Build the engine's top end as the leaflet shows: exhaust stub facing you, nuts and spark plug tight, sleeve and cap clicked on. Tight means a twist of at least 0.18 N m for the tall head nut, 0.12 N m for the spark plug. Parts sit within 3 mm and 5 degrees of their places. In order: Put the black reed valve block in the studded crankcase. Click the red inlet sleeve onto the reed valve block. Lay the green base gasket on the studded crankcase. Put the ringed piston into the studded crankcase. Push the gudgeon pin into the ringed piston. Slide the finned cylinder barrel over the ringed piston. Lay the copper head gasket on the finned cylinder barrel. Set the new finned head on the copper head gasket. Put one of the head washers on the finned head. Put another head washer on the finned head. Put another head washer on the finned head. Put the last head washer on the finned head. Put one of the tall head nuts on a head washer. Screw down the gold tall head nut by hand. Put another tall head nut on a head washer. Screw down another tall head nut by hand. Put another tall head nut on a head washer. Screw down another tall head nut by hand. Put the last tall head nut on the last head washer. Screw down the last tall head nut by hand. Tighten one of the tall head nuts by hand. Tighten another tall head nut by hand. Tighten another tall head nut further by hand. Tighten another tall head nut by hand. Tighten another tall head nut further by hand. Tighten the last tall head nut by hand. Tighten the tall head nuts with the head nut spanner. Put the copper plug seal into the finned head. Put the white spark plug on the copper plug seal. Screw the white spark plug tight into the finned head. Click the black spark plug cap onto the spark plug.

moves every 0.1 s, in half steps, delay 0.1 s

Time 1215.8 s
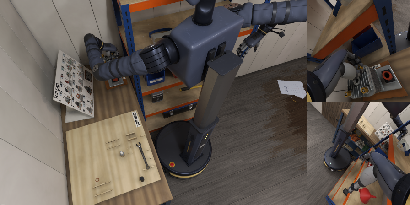C556 R647723491500600500412500452096t515488623i521606624m504606625r487607622l472604602e669623449 L425737501500600500411500454004t515463624i524444625m505445624r490457556l478458551e431682422

hold
L502500501
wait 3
Lt500491497i499504498m500502499
Lt500498500i500501500m500501500
Lt500501500i500499500m500499500
Lt500502500i500497500m500497500
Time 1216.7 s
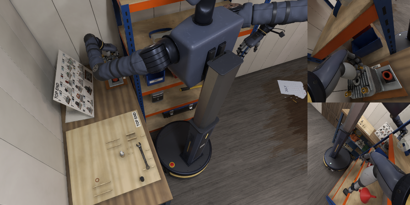C556 R647723491500600500412500452096t515488623i521606624m504606625r487607622l472604602e669623449 L426737501500600500411500454006t515465624i524443625m505445624r490457556l478458551e431682421

L500500500t500503499i500496500m500495500
Lt500505499i500493500m500493500r500501501l500501501
Lt500509500i500491501m500490501r500503503
Lt500507500i500493500m501492501r500502506l501502505
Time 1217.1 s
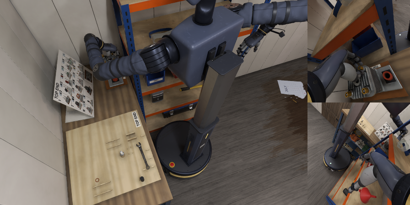C556 R647723491500600500412500453096t515488623i521606624m504606625r487607622l472604602e669623449 L426737502500600500411500454017t515470624i524437625m505438624r490458556l478459551e431682422

Li500496500
Lt500501500r500500503l500501503
Lm500499500r500500502l500500502
Lr500500502
Lr500500502l500500502
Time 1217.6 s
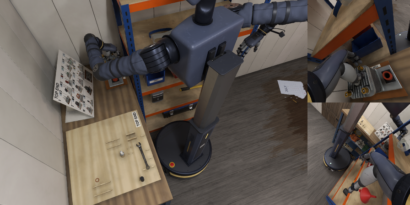C556 R647723491500600500412500452096t515488623i521606624m504606625r487607622l472604602e669623449 L426737502500600500412500453029t515475624i524432625m506431625r490460563l478461557e431682421

Lr500500502
Lr500500502l500500502
hold
Ll501500501
hold
L500500502
L502500501500486500500
L502500501500454500500
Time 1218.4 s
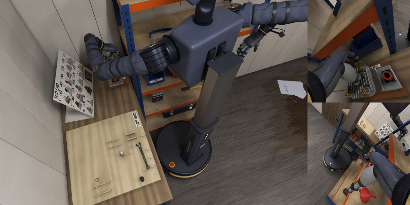C556 R647723491500600500412500452096t515488623i521606624m504606625r487607622l472604602e669623449 L426737501500600500412500453029t515475624i524432625m506431625r490460566l479461559e431682422

L500500498500424500500
L498498499500414500500
L500498498500412500500
L500500500502412500500
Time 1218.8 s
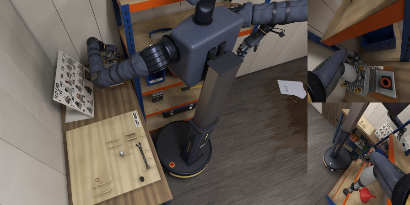C556 R647723491500600500412500452096t515488623i521606624m504606625r487607622l472604602e669623449 L426737502500600499443499418029t515475624i524432625m506431625r490460566l479461559e430685409

L502500501502426500500
L502498501502460500500
hold
L500500500500498500500
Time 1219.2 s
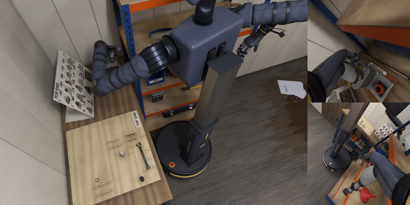C556 R647723491500600500412500452096t515488623i521606624m504606625r487607622l472604602e669623449 L426736502500600500490500401029t515475624i524432625m506431625r490460566l479461559e431687399

L500502500
hold
hold
hold
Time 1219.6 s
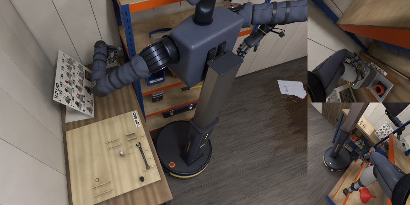C556 R647723491500600500412500452096t515488623i521606624m504606625r487607622l472604602e669623449 L426737502500600500491500400029t515475624i524432625m506431625r490460566l479461559e431687399

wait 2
Lt500496500i500504500m500505500
hold
Lt500496500i500504500m500505500
Lt500497500i500504500m500505500
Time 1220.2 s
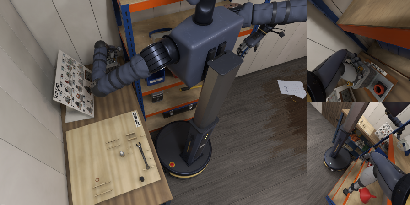C556 R647723491500600500412500452096t515488623i521606624m504606625r487607622l472604602e669623449 L426737502500600500491500400022t515472624i524435625m506436625r490460566l479461559e431687399

Lt500497500i500504500m500505500
Lt500497500i500505500m500505500
Lt500497500i500505500m500505500
Lt500497500i500505500
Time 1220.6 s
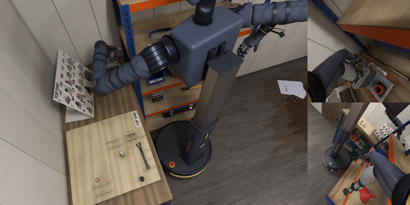C556 R647723491500600500412500452096t515488623i521606624m504606625r487607622l472604602e669623449 L426737502500600500491500400013t515469624i524440625m506442625r490460566l479461559e431687399

Lt500501500i499500500m500501500
Lt500494498i499502499m500502498r500500499
Lt501488496i499504498m500505497r500500497l500500497
Lt501492498i500503499m500503498
Lt500494498i500501499r500500497
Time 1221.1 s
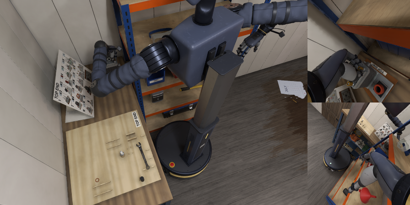C556 R647723491500600500412500452096t515488623i521606624m504606625r487607622l472604602e669623449 L426737502500600500491500400007t515466623i523444624m506444624r490460564l479461558e431687399

Lt500493498i500502499m500503499r500500497l501499498
Lt500491497i499503499m500504498l501499498
Lr500500497l501499498
Lt501490497i499503499m499505498l500500498
Lr500499497l500500498
Lt501489497i499504499l500500498
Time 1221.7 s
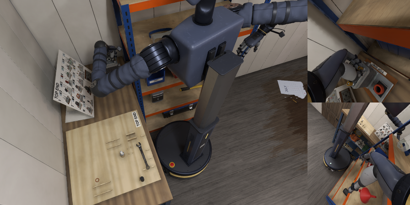C556 R647723491500600500412500452096t515488623i521606624m504606625r487607622l472604602e669623449 L426737502500600500491500400006t515466623i523445624m506445624r491460559l479460553e431687399

L500500500500520500500l500499498e489484507
L500500500500554500500t501488496i499505498r499499499
L500500502500574500500t500487496i499506498m500505498
L502500501500556498500t500486496i499507498m500506498r499499499l500499499
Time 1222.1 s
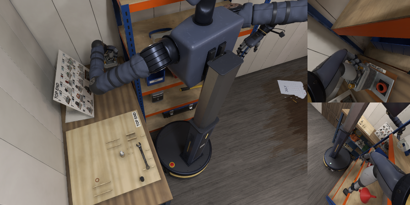C556 R647723491500600500412500452096t515488623i521606624m504606625r487607622l472604602e669623449 L426737501500600500465500406005t516465623i523444625m505446624r490459557l479459551e429685401

L502498501500524498500t500486495r500499499
Lt500485495r500498499
Li499506497m500504498
hold
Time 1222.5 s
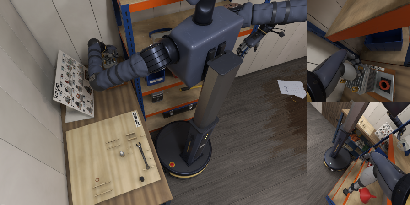C556 R647723491500600500412500452096t515488623i521606624m504606625r487607622l472604602e669623449 L426737502501600500449500414004t516465624i523445625m505446624r490457556l478458551e429684406

hold
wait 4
L502500501500506500500
L502500501500544502500
L502500501500580502500
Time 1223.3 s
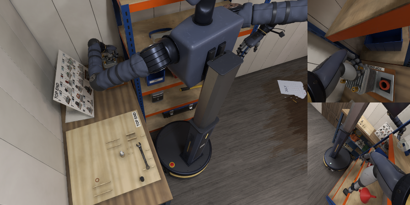C556 R647723491500600500412500452096t515488623i521606624m504606625r487607622l472604602e669623449 L426737502501600500448500415004t515465624i524446624m505446624r490457556l478458551e429684407

L502500501500566500500
L502500501500530498500
hold
hold
